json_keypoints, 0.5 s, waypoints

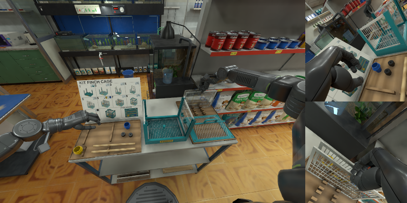R 632 -413 182, 0 -1 -100, 100 10 0, 0, tips 15 40 123, 21 52 125, 3 52 123, -12 51 122, -27 51 109. L 405 266 173, 27 -39 -88, -50 72 -47, 16, tips 15 -31 125, 24 -62 125, 6 -62 125, -10 -40 66, -21 -39 60. Base. Head -5 43. Camera 73 -6 628, 73 -6 -68, -9 -100 0
{"right": {"points": [632.0, -412.1, 302.3, 622.4, -413.8, 182.2, 642.3, -411.9, 182.3], "thumb": [15.4, 39.7, 123.2], "index": [20.5, 52.5, 125.2], "middle": [3.4, 52.2, 123.3], "ring": [-12.4, 50.8, 122.2], "little": [-27.2, 51.2, 109.5]}, "left": {"points": [372.2, 312.4, 278.4, 395.7, 278.8, 164.3, 413.7, 252.9, 181.2], "thumb": [14.9, -31.3, 124.5], "index": [23.7, -62.0, 125.1], "middle": [6.4, -62.1, 125.4], "ring": [-9.6, -40.1, 65.8], "little": [-21.5, -39.1, 59.6]}, "base": [0.0, 0.0, 0.000], "head": [-0.086, 0.751]}

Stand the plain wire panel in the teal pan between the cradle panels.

{"right": {"points": [617.2, -414.9, 381.4, 609.2, -416.6, 261.3, 628.8, -412.8, 261.6], "thumb": [20.7, 76.4, 101.0], "index": [19.2, 29.8, 113.7], "middle": [4.3, 44.7, 119.5], "ring": [-11.0, 44.8, 118.9], "little": [-27.2, 50.3, 109.5]}, "left": {"points": [373.3, 311.6, 278.4, 396.6, 278.0, 164.1, 414.9, 251.9, 181.2], "thumb": [15.0, -31.0, 124.6], "index": [23.7, -62.1, 125.1], "middle": [6.4, -62.3, 125.5], "ring": [-9.6, -40.3, 66.3], "little": [-21.1, -39.3, 59.6]}, "head": [-0.085, 0.749]}
